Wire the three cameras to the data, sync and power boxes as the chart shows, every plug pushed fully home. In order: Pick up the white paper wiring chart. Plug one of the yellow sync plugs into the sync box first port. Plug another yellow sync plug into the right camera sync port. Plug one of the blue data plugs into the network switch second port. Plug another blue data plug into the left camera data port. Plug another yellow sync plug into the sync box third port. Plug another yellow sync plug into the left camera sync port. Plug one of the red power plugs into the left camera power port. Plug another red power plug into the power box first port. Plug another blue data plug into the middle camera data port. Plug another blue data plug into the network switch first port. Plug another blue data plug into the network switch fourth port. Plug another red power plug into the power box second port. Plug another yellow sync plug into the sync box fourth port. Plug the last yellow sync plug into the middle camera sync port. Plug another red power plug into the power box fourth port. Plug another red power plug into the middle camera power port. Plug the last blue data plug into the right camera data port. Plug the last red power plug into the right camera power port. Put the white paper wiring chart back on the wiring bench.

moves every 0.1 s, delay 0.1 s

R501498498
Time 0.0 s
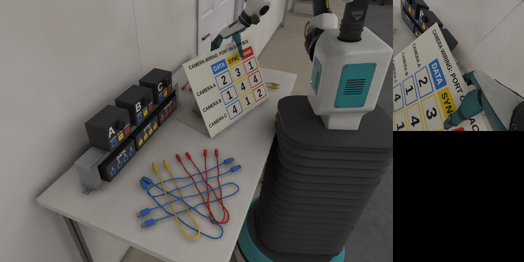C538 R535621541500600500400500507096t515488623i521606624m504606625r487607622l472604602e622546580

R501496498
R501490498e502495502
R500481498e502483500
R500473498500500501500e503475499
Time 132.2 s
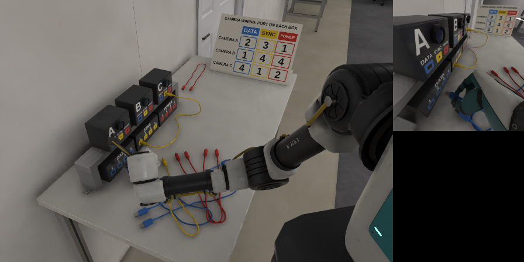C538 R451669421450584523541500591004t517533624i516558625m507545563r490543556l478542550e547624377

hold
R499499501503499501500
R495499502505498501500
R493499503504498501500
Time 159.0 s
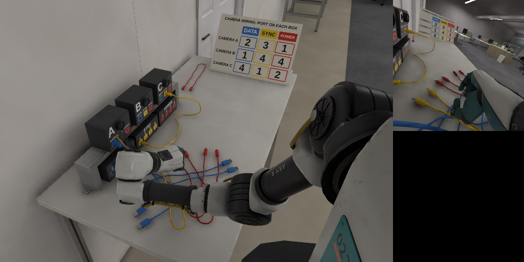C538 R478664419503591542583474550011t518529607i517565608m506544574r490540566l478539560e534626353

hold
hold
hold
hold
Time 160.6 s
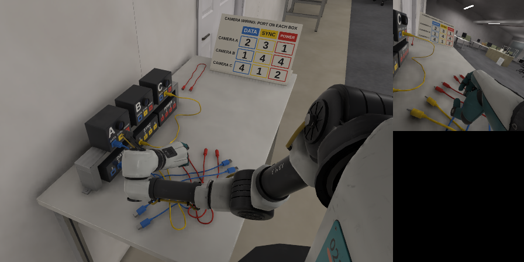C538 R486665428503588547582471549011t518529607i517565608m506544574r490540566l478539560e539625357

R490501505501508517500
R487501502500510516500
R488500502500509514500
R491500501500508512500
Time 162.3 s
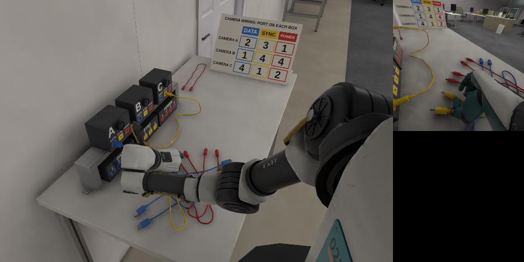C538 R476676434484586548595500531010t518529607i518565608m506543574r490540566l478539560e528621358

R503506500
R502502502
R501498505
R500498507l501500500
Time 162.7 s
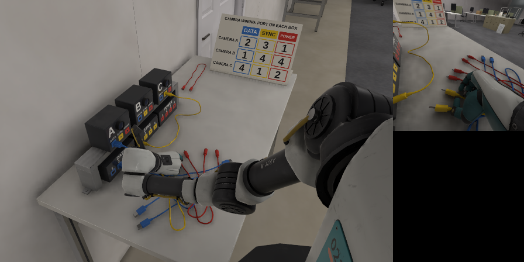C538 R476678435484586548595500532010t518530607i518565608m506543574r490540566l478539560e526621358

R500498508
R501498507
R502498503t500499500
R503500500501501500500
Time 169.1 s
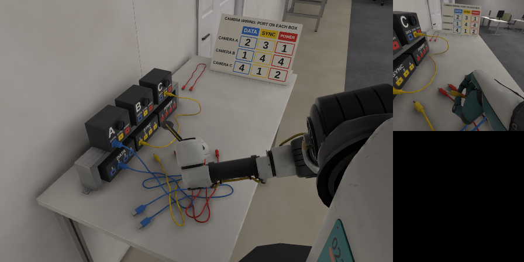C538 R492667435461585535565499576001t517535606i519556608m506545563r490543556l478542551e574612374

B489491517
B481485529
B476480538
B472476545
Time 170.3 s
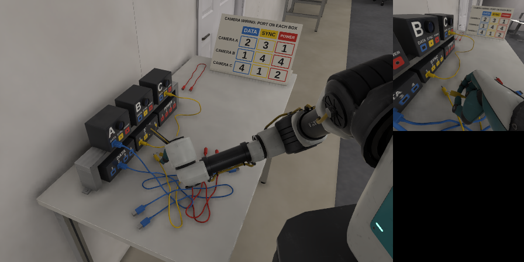C538 R475667432452585522540499592001t517535606i519556608m506545563r490543556l478542551e570613398

hold
hold
hold
hold
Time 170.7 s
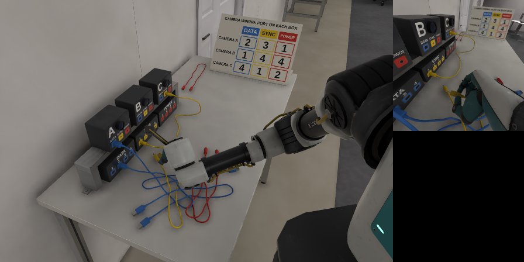C538 R475667432452585522540499592001t517535606i519556608m506545563r490543556l478542551e570613398

R511498505499501497500
R518496511499502494500
R522496525500502495500
R523497538500502498500
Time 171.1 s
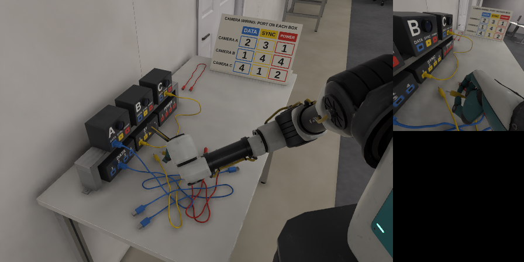C538 R480667436457588522541497591001t517535606i519556608m506545563r490543556l478542551e572607403

R525497546498504501500
R527496544496506500500
R529494534499505494500
R526493523502501489500
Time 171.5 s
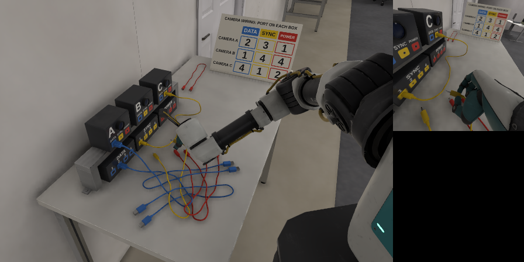C538 R489667453461589522547499588001t517535606i519556608m506545563r490543556l478542551e571588416

R506497521503497492500
R484503524503496499500
R469508523501496507500
R465510518500497511500
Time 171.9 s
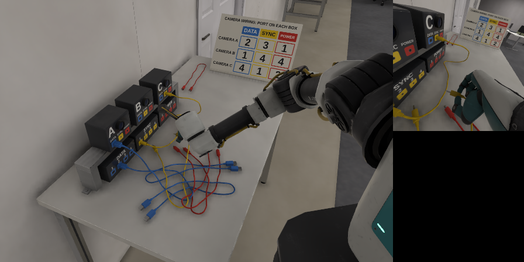C538 R485669462463590523543495590001t517535606i519556608m506545563r490543556l478542551e568596412

R467509514500498511500
R472508509500498509500
R480506506500499505500
R487503504500500501500
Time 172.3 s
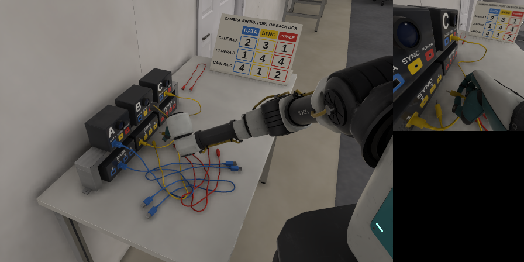C538 R472672467453586521541500591001t517535606i519556608m506545563r490543556l478542551e559606403

R494501502
R499499500
hold
R503497499501500501500
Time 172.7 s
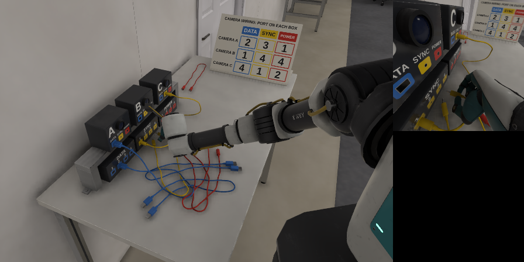C538 R470673468454586521541500591001t517535606i519556608m506545563r490543556l478542551e555608401

hold
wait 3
R503497499
R502497499
hold
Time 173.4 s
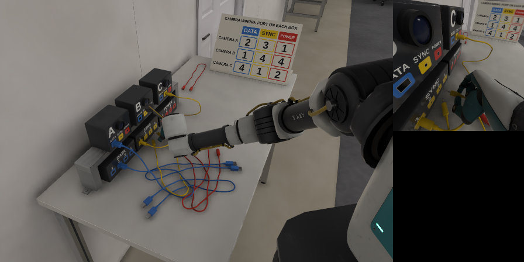C538 R470673468453586521541500591001t517535606i519556608m506545563r490543556l478542551e555608401

hold
hold
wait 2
R501496500495501498500
R499495501491503496500
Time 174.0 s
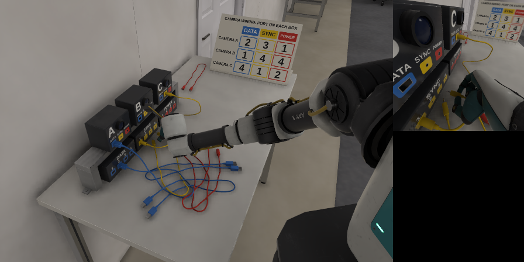C538 R470673468454587520542501591001t517535606i519556608m506545563r490543556l478542551e555608401

R496494502
R496497502497501499500
R497498501
R499497501
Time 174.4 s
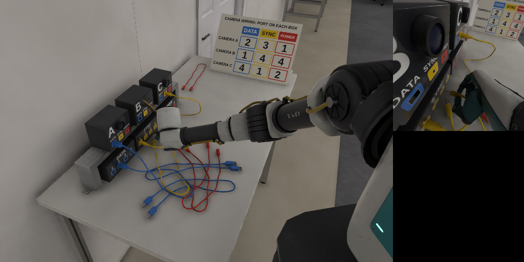C538 R467673469457589515543506590001t517535606i519556608m506545563r490543556l478542551e549607400

R501497500
R501497500
R500497501
R500497501
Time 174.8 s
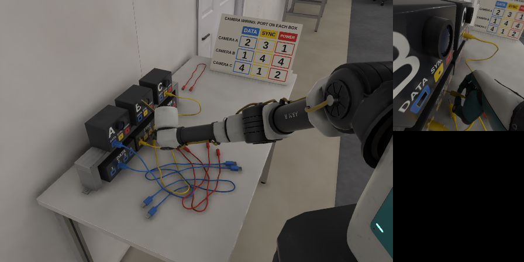C538 R465673469457589515544506590001t517535606i519556608m506545563r490543556l478542551e546608399

hold
hold
hold
R502496499t503513493i503487492
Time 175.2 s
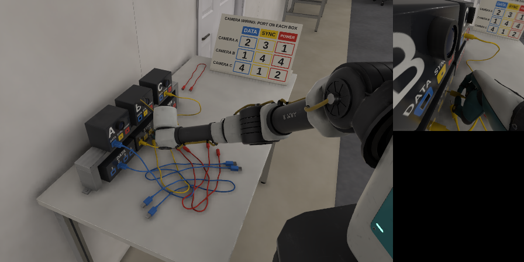C538 R465673470457589515544506590001t517535606i518557608m506545563r490543556l478542551e545608398

Rt503520488i504481487m500500501
R501496500t504522486i505480485
R500496500i505479485
R499496500m500500499
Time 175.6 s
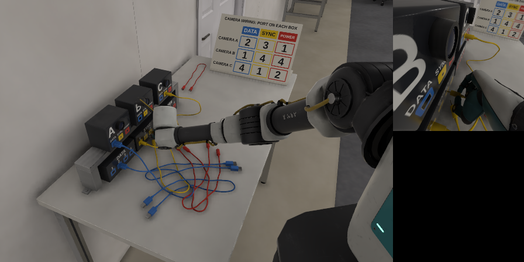C538 R464673470457589515544506590001t517535606i518557608m506545564r490543556l478542551e544608398

R499496500
R499496500
R498495500
R498495500
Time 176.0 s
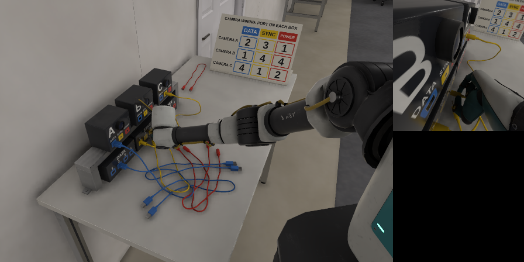C538 R464673470457589515544506590000t517536606i518557608m506545563r490543556l478542551e542608397

R497495501
R497495501
R496494501
hold
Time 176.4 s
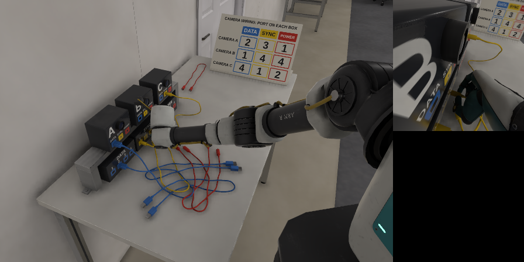C538 R463673471457589515544506590000t517536606i518557608m506545562r490543556l478542551e540608396

hold
hold
R502495499
R503496498t504517491i504483489
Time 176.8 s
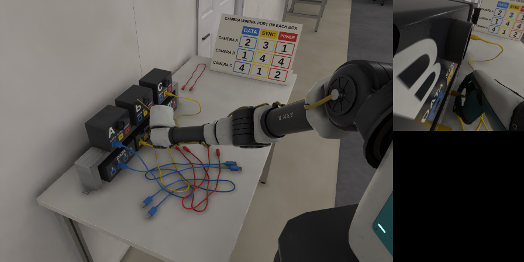C538 R462673471457589515544506590000t517536606i518557608m506545562r490543556l478542551e540608396

R504496498t501506497i501493497
Rt500499500i500501500
Rt500496501i500503500
Rt500495501i500505500
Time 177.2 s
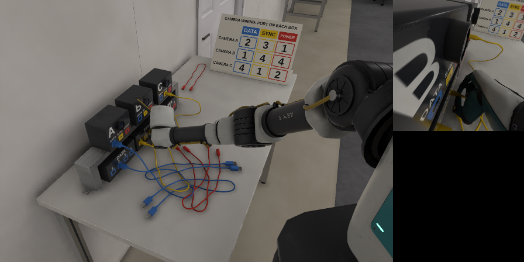C538 R462673471457589515544506590003t517534606i518559609m506545562r490543556l478542551e541608396

Rt500494501i499506499m500499505r500498503l500498504
Rt500498500m500499506r500496505l500499503
Rt501500499i500502499m500501507r500499505l501498506
R506495499i500499500m500500506r500500503l500500503
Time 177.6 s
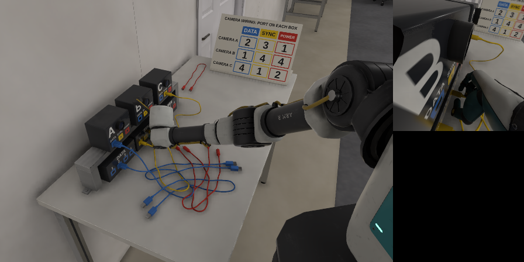C538 R462673470457589515543506590010t517530607i518565608m506544568r490540560l478540555e541608396

R508491499t501501500i500499500m500500505r500500502l500500503
R511486498m500499504r500500502l500500502
R518481495r500500502
R523479492r500500502
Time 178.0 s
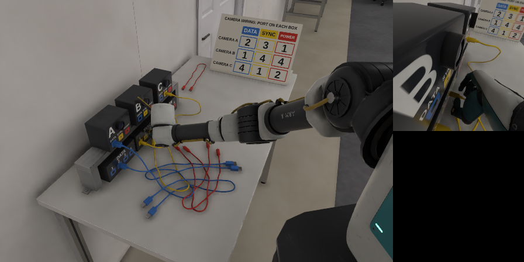C538 R464669470457589515544506590008t518531606i518564608m506543574r490541563l478540558e547606400

R527482491r500500502l501500501
R525488492r500500502
R518494494
R511496497l500499501
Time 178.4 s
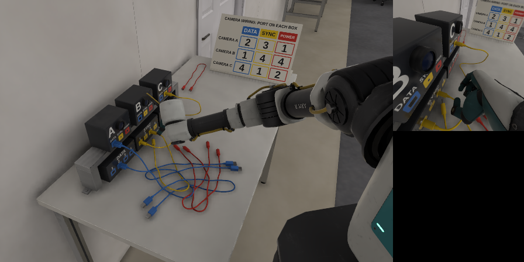C538 R473665466457589515544506590008t518531606i518564608m506543574r490541566l479540559e559598409

hold
hold
hold
R505482500
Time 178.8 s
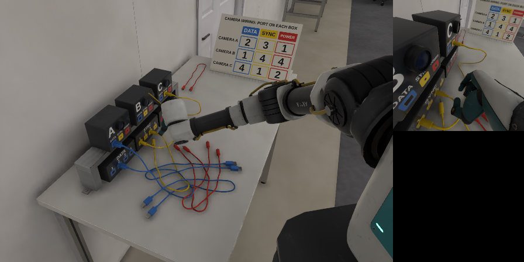C538 R473665466457589515544506590008t518531606i518564608m506543574r490541566l478539560e560598410

R505469500
R505471501
hold
R506495500
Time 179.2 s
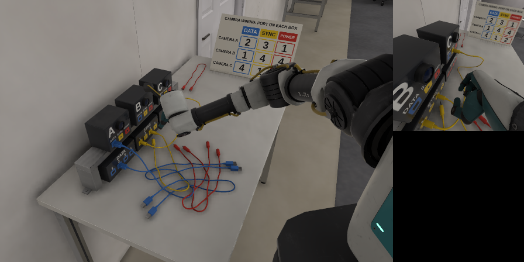C538 R473658466457589515544506590008t518531606i518564608m506543574r490541566l479539560e561588416

hold
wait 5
Rt500499501i500501502
Rt500492509i498509511
Rt501481517i497525517
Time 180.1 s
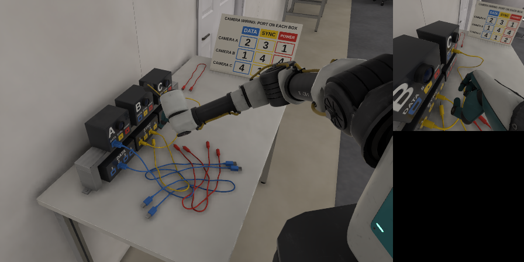C538 R473658466457589515544506590016t518526612i516570616m506543574r490541566l479539560e561588416

Rt500468516i498533513
Rt498467507i500527504
Ri501515499
Rt497488498i500508498
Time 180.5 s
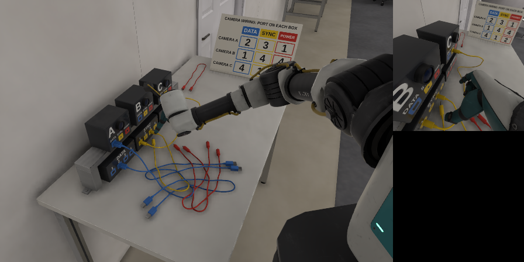C538 R473658466457589515544506590065t517493624i515602625m506543574r490541566l479539560e561588416

Ri500504499
hold
hold
R507486498502501496500t500502501i500497501
R509477496503501490500t501512502i500488502
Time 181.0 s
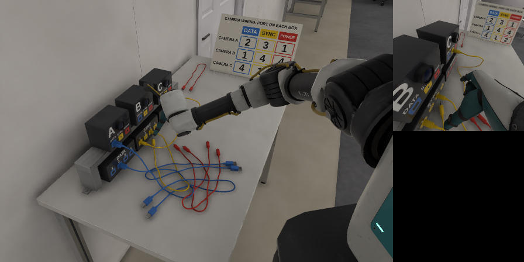C538 R473657466459590515544505590072t515488623i515605624m506543574r490541566l479539560e560587416

R510466494504501485500
R513462492504502483500t500513501i500486501
R515458486506502482500i500489500
R516460479508502483500i500489500
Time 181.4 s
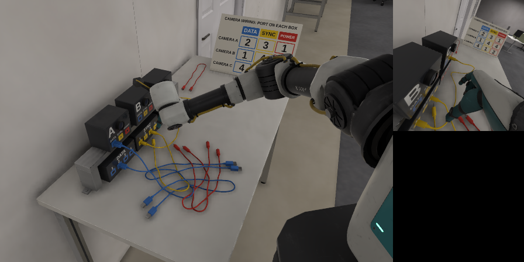C538 R476645463480596521545490589048t515504626i515588626m506543574r490541566l479539560e557582417

R518474465510502490500t500503498i500490499
R518493453511503500500t500508499i500489500
R518511446511503509500t500510500i500488500
R514520446509504515500t500511500i500488500
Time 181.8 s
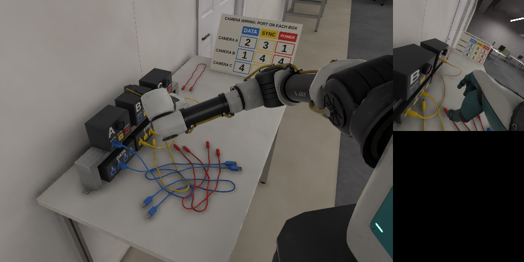C538 R480641446485593535547476585034t515511624i515574626m506543574r490541566l479539560e559594412

R509526449505506518500t500511500i500488500
R503527455502509518500t500510500i500494500
R497525466500512516500t500510500i500496500
R493522478498515513500t500511500i500498500
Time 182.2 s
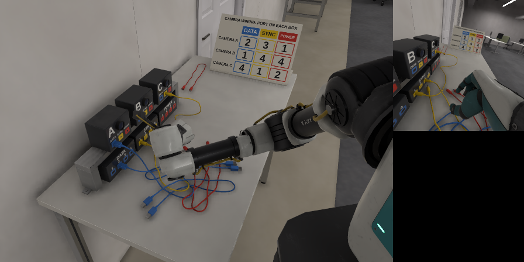C538 R480652428469585542563486576014t515525625i515564626m507543574r490541566l479539560e562616393

R489517489497517511500t501508498i502489497m500500499l500500499
R488514496496518509500t500504500i500499500m499500500
R487511500496517507500t501509497i501491497m500500499r500500499
R488512503496514506500t502519493i503484493m500500497r500500497l501501498
